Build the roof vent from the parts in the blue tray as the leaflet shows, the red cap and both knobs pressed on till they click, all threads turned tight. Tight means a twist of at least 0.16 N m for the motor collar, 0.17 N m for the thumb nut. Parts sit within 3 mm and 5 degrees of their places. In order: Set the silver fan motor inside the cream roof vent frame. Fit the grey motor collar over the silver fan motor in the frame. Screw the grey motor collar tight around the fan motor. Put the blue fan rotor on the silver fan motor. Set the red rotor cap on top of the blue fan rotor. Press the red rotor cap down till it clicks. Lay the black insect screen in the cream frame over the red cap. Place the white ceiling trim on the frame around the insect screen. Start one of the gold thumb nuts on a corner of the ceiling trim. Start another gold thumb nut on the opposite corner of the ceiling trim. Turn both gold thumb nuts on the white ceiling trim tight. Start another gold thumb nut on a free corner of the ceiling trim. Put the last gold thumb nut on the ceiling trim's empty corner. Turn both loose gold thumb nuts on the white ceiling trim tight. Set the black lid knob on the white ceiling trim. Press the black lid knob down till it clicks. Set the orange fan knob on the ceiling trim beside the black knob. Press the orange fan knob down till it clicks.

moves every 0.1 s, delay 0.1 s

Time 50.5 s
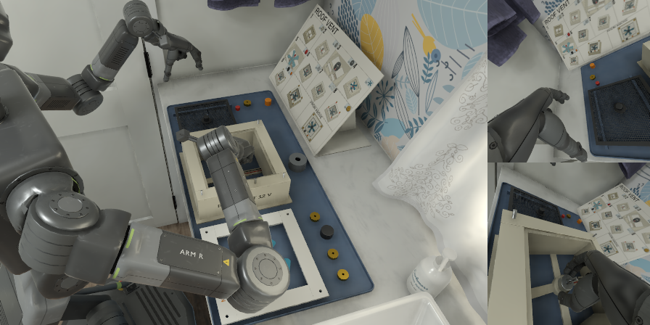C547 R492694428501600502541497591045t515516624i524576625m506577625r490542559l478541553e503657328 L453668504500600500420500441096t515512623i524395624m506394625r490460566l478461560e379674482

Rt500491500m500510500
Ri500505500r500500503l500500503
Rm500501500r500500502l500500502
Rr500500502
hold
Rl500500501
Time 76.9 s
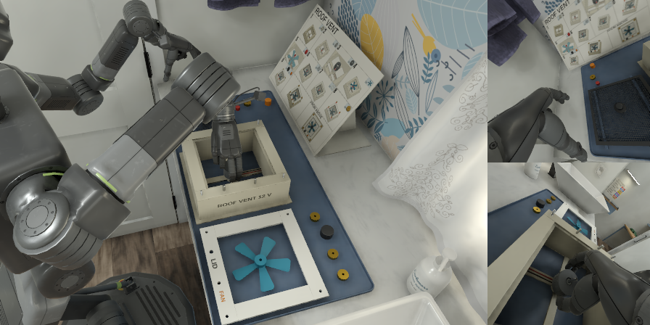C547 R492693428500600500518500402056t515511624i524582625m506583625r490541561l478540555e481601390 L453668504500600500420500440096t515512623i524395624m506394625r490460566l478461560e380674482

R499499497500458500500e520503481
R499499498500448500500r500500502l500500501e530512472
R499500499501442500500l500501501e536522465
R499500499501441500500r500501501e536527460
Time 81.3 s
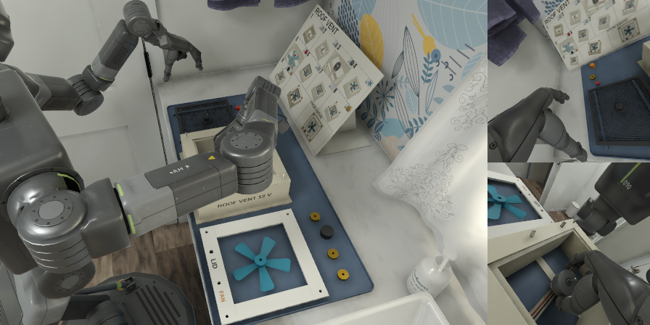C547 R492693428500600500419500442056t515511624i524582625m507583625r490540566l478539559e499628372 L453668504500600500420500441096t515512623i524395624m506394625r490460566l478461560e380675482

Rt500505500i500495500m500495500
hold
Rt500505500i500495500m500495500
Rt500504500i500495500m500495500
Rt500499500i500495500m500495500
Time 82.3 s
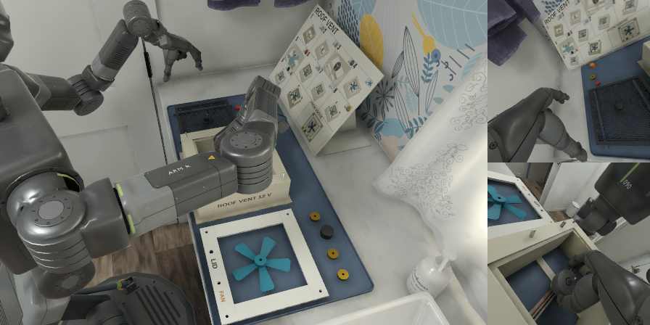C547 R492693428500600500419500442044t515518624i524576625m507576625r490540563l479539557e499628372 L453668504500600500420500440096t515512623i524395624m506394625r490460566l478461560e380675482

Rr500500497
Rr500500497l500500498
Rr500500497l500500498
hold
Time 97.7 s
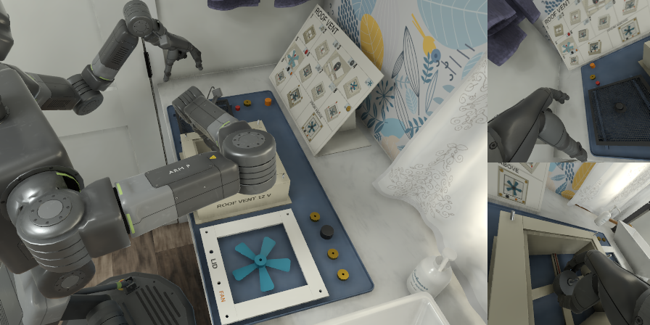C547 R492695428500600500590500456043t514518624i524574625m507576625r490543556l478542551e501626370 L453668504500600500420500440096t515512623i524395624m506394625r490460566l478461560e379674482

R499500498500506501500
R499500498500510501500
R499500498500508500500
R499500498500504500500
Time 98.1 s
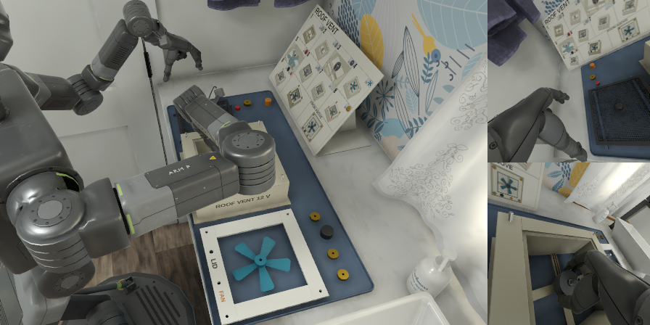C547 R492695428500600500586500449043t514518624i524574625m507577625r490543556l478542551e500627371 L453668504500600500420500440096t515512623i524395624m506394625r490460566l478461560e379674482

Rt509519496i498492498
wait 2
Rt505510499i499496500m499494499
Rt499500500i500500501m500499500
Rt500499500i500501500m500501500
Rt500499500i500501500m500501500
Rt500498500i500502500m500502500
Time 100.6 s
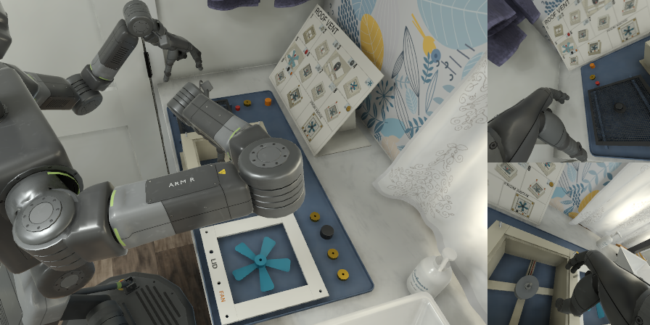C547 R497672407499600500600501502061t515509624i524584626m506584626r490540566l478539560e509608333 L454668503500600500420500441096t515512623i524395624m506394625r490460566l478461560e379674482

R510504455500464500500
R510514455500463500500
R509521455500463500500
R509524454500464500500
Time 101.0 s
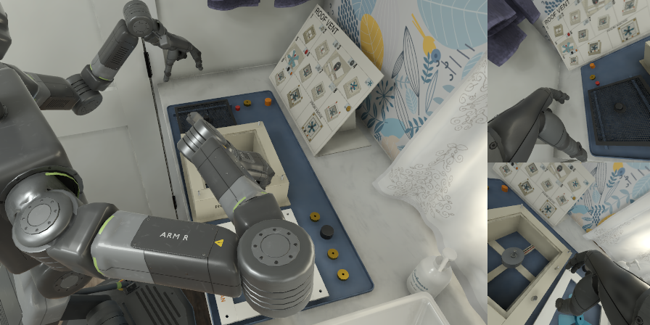C547 R502675389499600500586501552061t515509624i524584626m506584626r490540566l478539560e502615296 L454668503500600500420500441096t515512623i524395624m506394625r490460566l478461560e379674482

R509523456500465500500
R509521460500467500500
R508520464500469499500
R508519467500472499500
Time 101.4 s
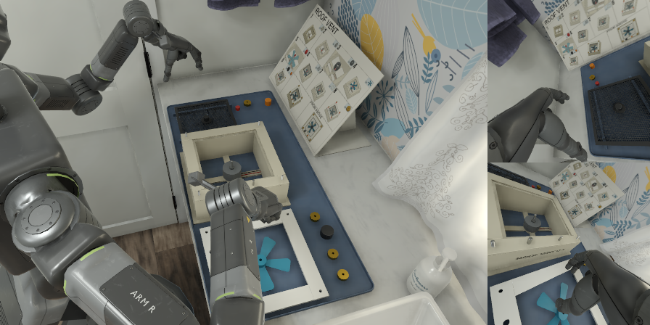C547 R505684372499600500552501585061t515509624i524584626m506584626r490540566l478539560e485622272 L453668503500600500420500441096t515512623i524395624m506394625r490460566l478461560e379674482

R507516472501476499500
R506511479501482500500e485507488
R504507486500487500500e491505494
R501503493e496503498
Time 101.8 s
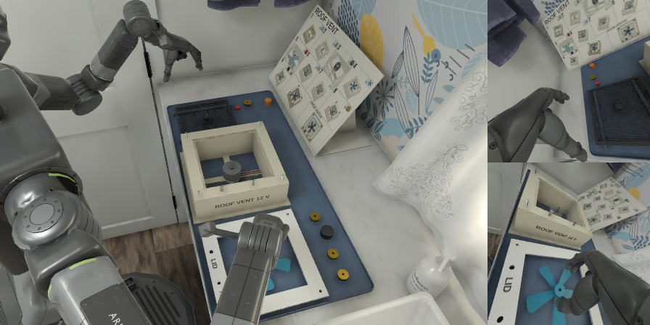C547 R508690361499600501524499597061t515509624i524584626m506584626r490540566l478539560e478625266 L453668503500600500420500440096t515512623i524395624m506394625r490460566l478461560e379675482

hold
hold
hold
R499499501500499500500
Rt500504500i500497500m500496500
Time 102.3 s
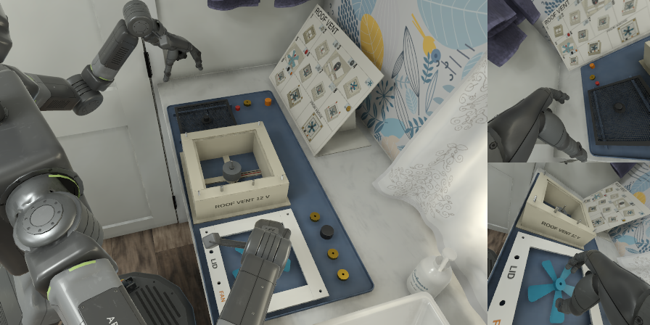C547 R509691360500600500520500598061t515509624i524584626m506584626r490540566l478539560e478625266 L453668503500600500420500440096t515512623i524395624m506394625r490460566l478461560e380674482

Rt500506500i500496500m500495500
Ri500495500m500495500
Rt500504500i500495500m500495500
Rt500504500i500495500m500496500
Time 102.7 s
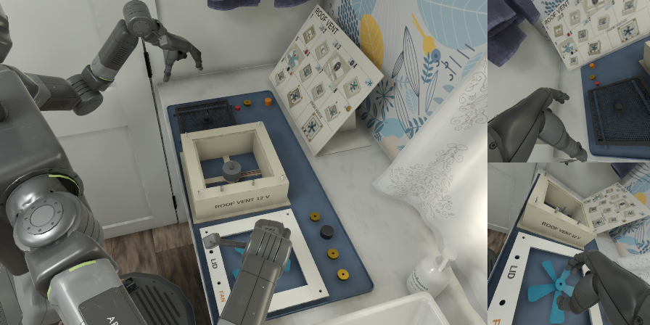C547 R509691360500600500520500598050t515514624i524580626m506579626r490540566l478539560e478625266 L454668503500600500420500440096t515512623i524395624m506394625r490460566l478461560e380674482

Rt500505500i500497500m500497499
Rt501519497i499491498m500491497r500501498l501500498
Rt500503500i500497500m500498500r500501500l501500500
R500501501t500496501i500502500m500502501r500500501
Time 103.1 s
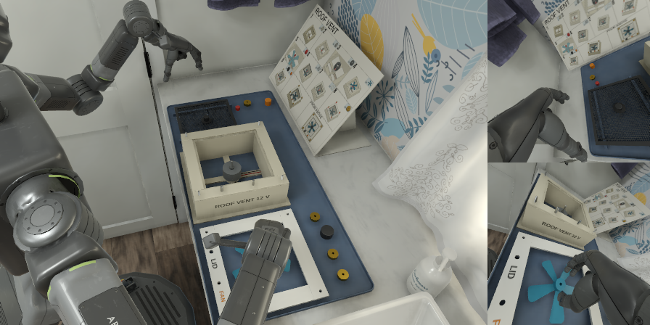C547 R509691360500600500520500598030t515527623i523572625m506571624r490541565l479539559e478625266 L454668503500600500420500440096t515512623i524395624m506394625r490460566l478461560e380674482

R500509501l500500501
R500516502499499499500
R499518502
R499514502
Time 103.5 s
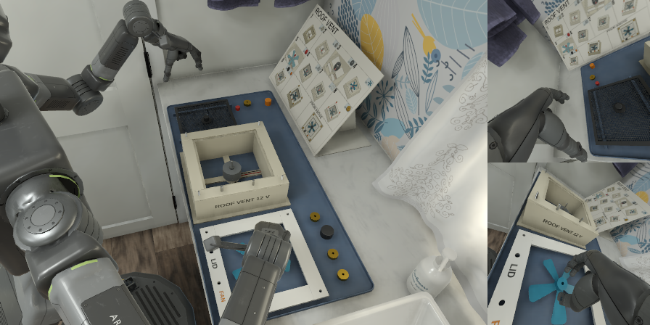C547 R509696360500600500519500598041t515519625i523576625m506575625r490540566l479539560e480625267 L453668503500600500420500440096t515512623i524395624m506394625r490460566l478461560e380674482

R499507500
hold
hold
hold
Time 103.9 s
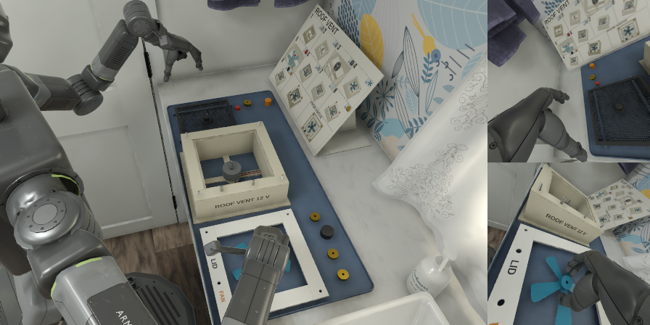C547 R509698360500600500519500598042t515519625i523576625m506575625r490540566l479539560e480625268 L454668503500600500420500440096t515512623i524395624m506394625r490460566l478461560e380674482

hold
Rm500501500
R500500502
hold
hold
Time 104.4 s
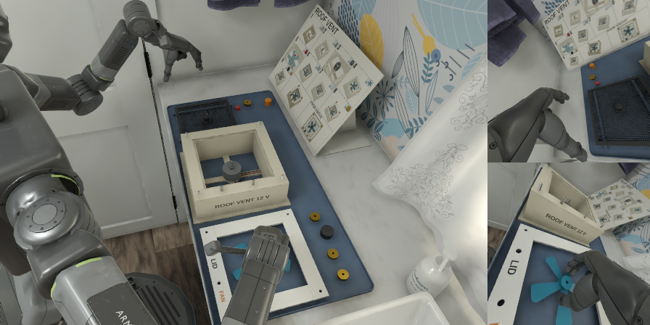C547 R509698361500600500519500598042t515518625i523576625m506575625r490540566l479539560e481625268 L453668503500600500420500440096t515512623i524395624m506394625r490460566l478461560e380674482

hold
Rt500505499i500497500m500498500
Rt500506499i500496500m500496500
Rt500505500i500496500m500496500
Rt500503500i500496500m500496500
Rt500503500i500496500m500496500
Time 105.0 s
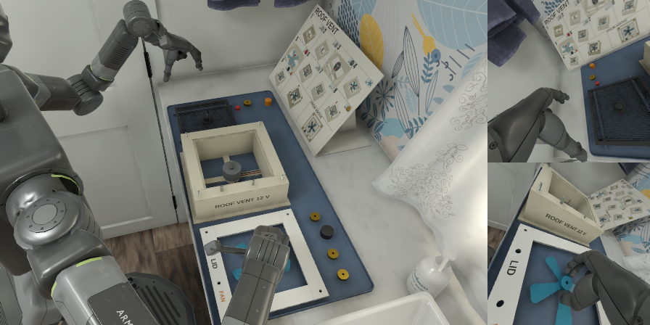C547 R509699361500600500519500598033t515524624i523571625m506571625r490540566l479539560e481625268 L454668503500600500420500440096t515512623i524395624m506394625r490460566l478461560e380674482

Rt500503500i500496500m500496500
Rt500503500i500496500m500496500
Rt500503500i500496500m500496500
Rt500504500i500496500m500496500
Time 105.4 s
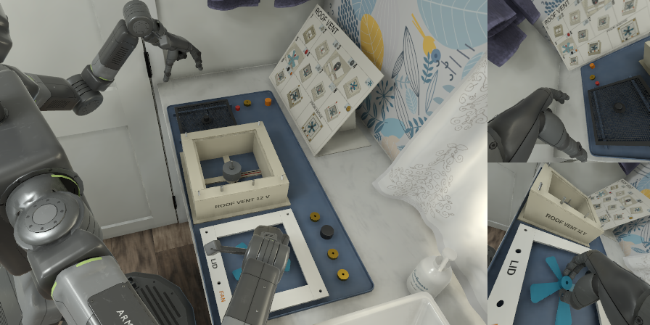C547 R509699361500600500519500598025t515527624i523566625m506566625r490540566l479539560e481625268 L454668503500600500420500440096t515512623i524395624m506394625r490460566l478461560e380674482

Rt500499500i500495500m500496500
Rt500503500i500499500m500499500r500500499
Rt501511498i500497499m500498499r500500497l500500498
Rt501518495i499495498m500496498
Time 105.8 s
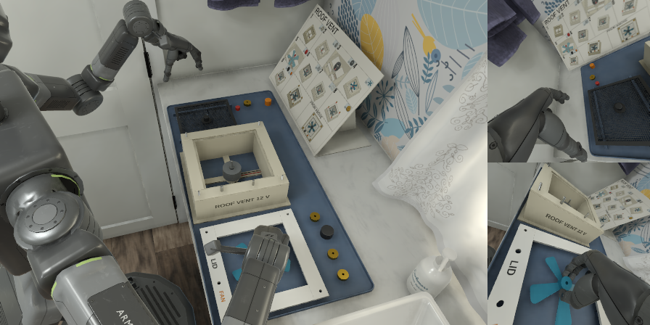C547 R509699361500600500519500598022t515527625i524564626m506564625r490540566l479539560e481625268 L454668503500600500420500440096t515512623i524395624m506394625r490460566l478461560e380674482

Rt501517494i499493497m500494497r500500497l501500497
R499497501t501517495i498490497m500491497r500500497
R499490502t501515495i498489497r500500497l501501498
R498480505r500500497l500500498
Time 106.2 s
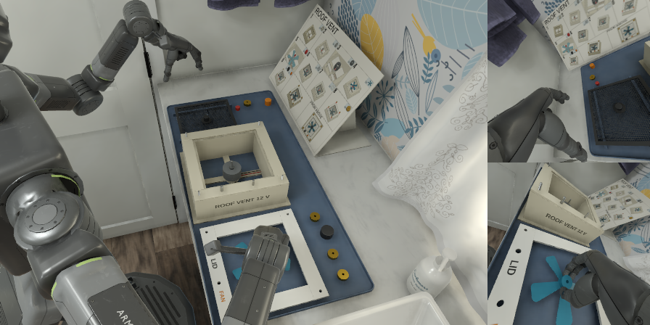C547 R509698361500600500519500598020t515530624i524565625m506564625r490540562l479539556e480625268 L454668503500600500420500440096t515512623i524395624m506394625r490460566l478461560e380674482

R496468515501501500500t502516495r500500497l500500498
R493461526
R490457535500501500500t502517495r500501497l500501498
R489457540499501500500e526484525 Le499500500
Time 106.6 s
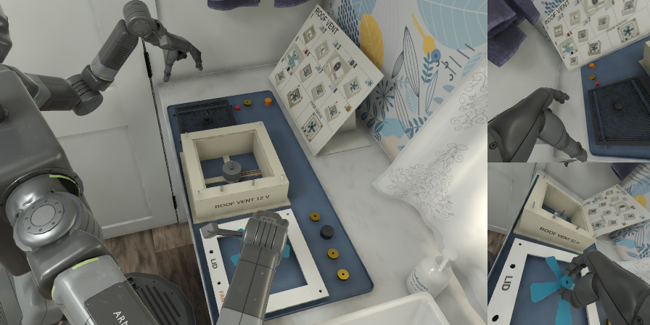C547 R507685368500600500520499598020t515529624i524564625m506563625r490540559l479540554e484623271 L453668503500600500420500440096t515512623i524395624m506394625r490460566l478461560e380674482

R489458542500502500500
R489462545500502500500r500501499l500501498
R486476550500502500500
R485489555500502500500
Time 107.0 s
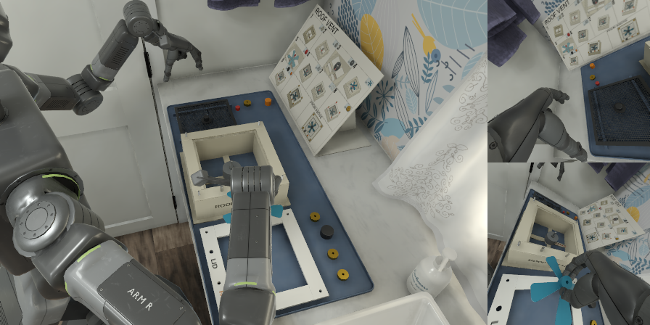C547 R502669385500600500522500598020t515529624i523564625m506563625r490541557l478541552e497614287 L454668503500600500420500440096t515512623i524395624m506394625r490460566l478461560e379674482

R484498557500502500500i499491498r499501499e529482559
R484500558500502500500e524483563
R484502558501502500500e519488564
R485506555501502500500e513493563
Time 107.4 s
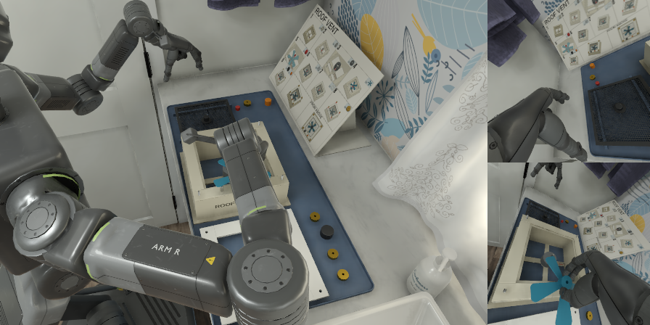C547 R496669409500600499525501597020t515529624i524564626m506563625r490542556l478542551e507608313 L454668503500600500420500440096t515512623i524395624m506394625r490460566l478461560e379674482

R487515543501502500500
R491522531
R495521517
R498516508
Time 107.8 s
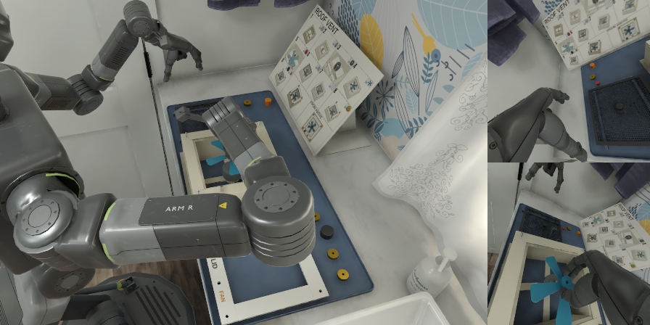C547 R492675426500600500527501596019t515529624i524564626m506563625r490542556l478542551e509610329 L453668504500600500420500440096t515512623i524395624m506394625r490460566l478461560e379674482

R498508502
hold
hold
R500499499500501499500
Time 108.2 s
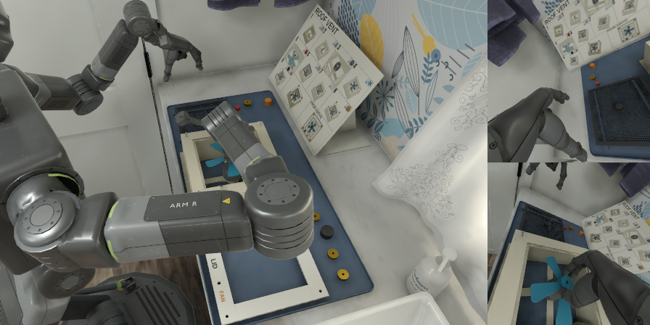C547 R491679427500600500527500596019t515529624i524564626m506563625r490542556l478542551e510612331 L454668503500600500420500441096t515512623i524395624m506394625r490460566l478461560e379674482

hold
R499499499500500500500
hold
hold
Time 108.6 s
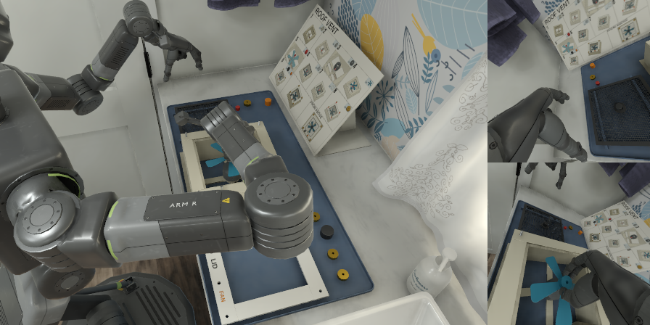C547 R491679427500600500527500596019t515529624i524564626m506563625r490542556l478542551e510612331 L453668504500600500420500440096t515512623i524395624m506394625r490460566l478461560e379674482

R500502498501500500500
R501507496502500500500
R501511496502500500500
R501512497
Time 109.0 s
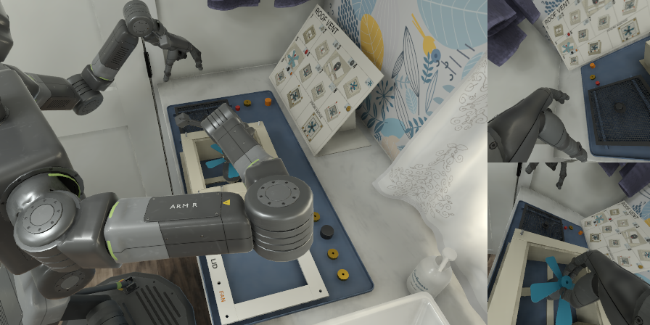C547 R491681427500600502527498596019t515529624i524564626m506563625r490542556l478542551e510614329 L453668504500600500420500440096t515512623i524395624m506394625r490460566l478461560e379674482

R500511499
R499509499
R499507499
R499506499
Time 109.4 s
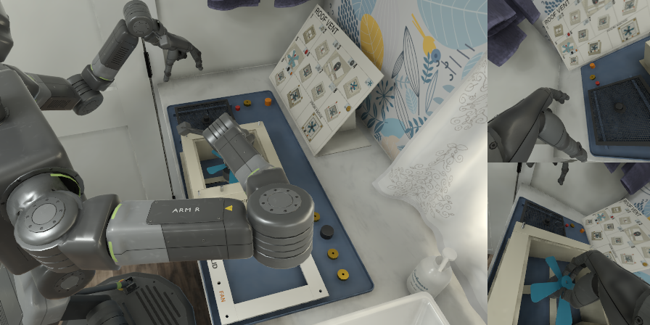C547 R492685426500600502527498596019t515529624i524564626m506563625r490542556l478542551e510617330 L454668504500600500420500440096t515512623i524395624m506394625r490460566l478461560e379674482

R499505499
hold
hold
hold
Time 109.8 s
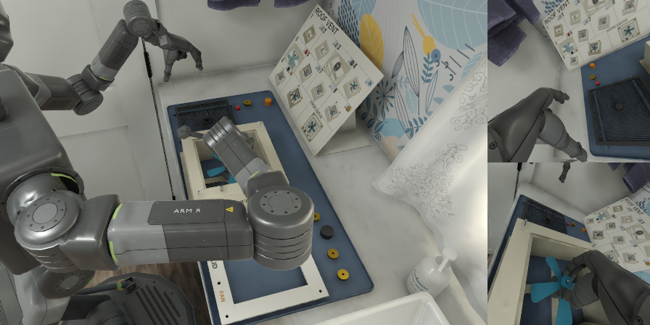C547 R492687426500600502527498596020t515529624i524564626m506563625r490543556l478542551e510618330 L453668504500600500420500440096t515512623i524395624m506394625r490460566l478461560e379674482

Ri498490497r500501500
hold
R500499498
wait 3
Rt502512497i499493498m500494498 L506502499500496500500t500497501i500506501m500503500
Rt501503499i500498499m500498499 L514507499500490500500t500491501i500512501m500509500
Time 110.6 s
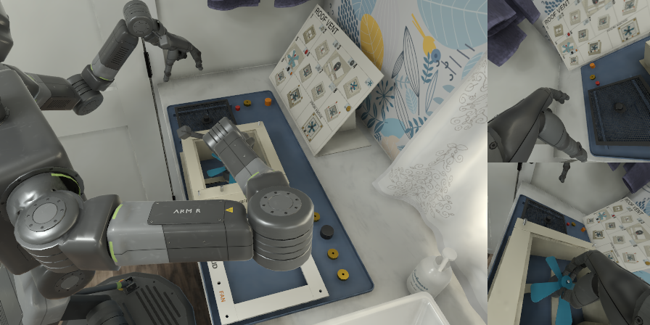C547 R492687426500600502527498596020t515529624i524564626m506563625r490543556l478542551e510618329 L454668504500600500420500440096t515512623i524395624m506394625r490460566l478461560e380674482

Rt500499500i500501500m500501500 L524513498500483500500t500488501i500514500m500512500
R500498499t500499500i500501500m500501500 L533519497501478500500t500488500i500511500m500512500
R500492498t500499500i500502500m500502500e500493499 L542523496501472500500t500489500i500512500m500512500
R501484496500501500500t500498500i500502500m500502500e499488496 L547526497501468500500t500488500i500513500m500512500
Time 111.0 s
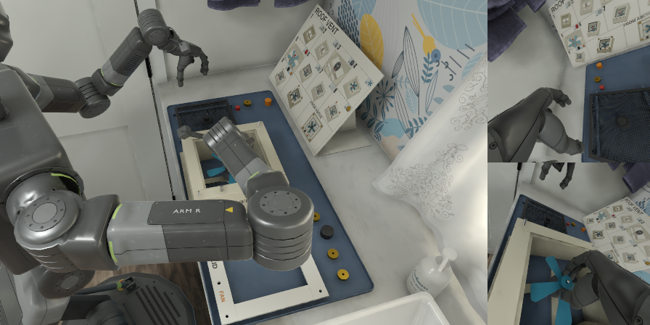C547 R492687426500600502527498596023t516527624i524566626m506565625r490543556l478542551e510617329 L465674503499600500438499422073t515498624i524412625m506408625r490460566l478461560e391675477

R508477488500504500500t500494500i499507500m500507500r500499502l500499501e498486485 L549528496500466500500t500486500i500512500m501512500e547491477
R516473478500507500500t499494500i499508499m500507500r500497503l500499504e496486473 L549528496500466499500t500488500i500512500m501512500e548484479
R525472467500511500500i500505500r500498506l500499503e494488461 L544525497501469499500t500490500i500505500m500512500e546480478
R530473459500514501500t500498500i500501500r500499505l501499505e490489455 L538521498501474499500t500491500i500505500m500505500
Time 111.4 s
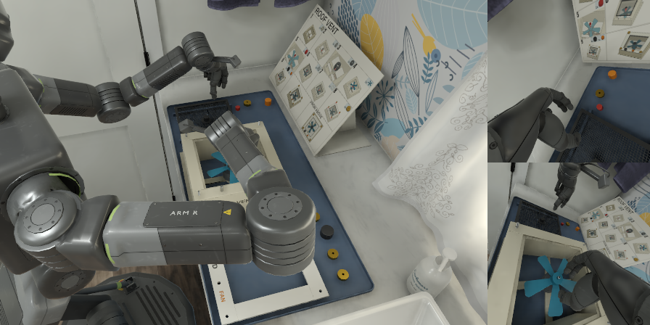C547 R497678420501600502534498594036t515522624i523574625m506572625r490541559l478540553e509611319 L485686502500600499480499402041t515483624i524428625m507424625r490460566l478461560e411670468

R534479455499515501500r500499504l501500503 L528516498501480500500t500497500i500503500m500505500
R535485454499516500500t500499500i500499500r500499503l500500503 L519511499501486500500t500497500
R536489453499517500500r500500502l500500502 L509504500t500497499i499502499m500503499r500500499
R536493453499517500500r500500502 L502501501500498499500t501486497i499507498m500506498r500500497l501500498
